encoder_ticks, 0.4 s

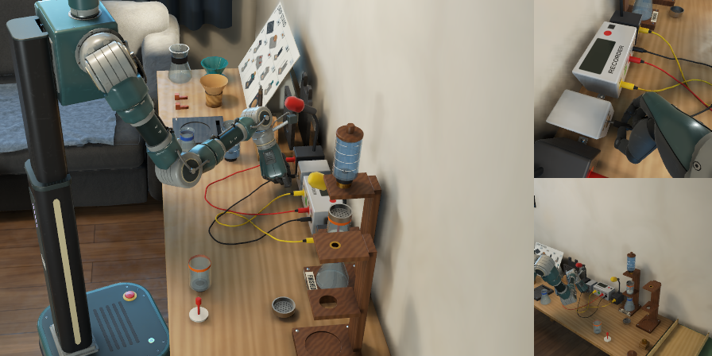R joints 22 10 -29 79 -10 -92 150, 581 -149 790, 55 14 -82, -34 -86 -37, 1, tips 18 34 106, 19 56 108, 6 45 62, -10 43 56, -22 41 51. Torso joints 784. Base. Camera -358 -1776 2175, 38 71 -59, 90 -44 4
2301,2156,1719,2945,1936,1005,3750,1,18,34,106,19,56,108,6,45,62,-10,43,56,-22,41,51,784,0,0,2048

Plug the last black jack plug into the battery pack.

2306,2155,1721,2937,1937,1009,3748,0,18,44,101,21,46,102,6,45,62,-11,42,56,-21,41,52,784,0,0,2048
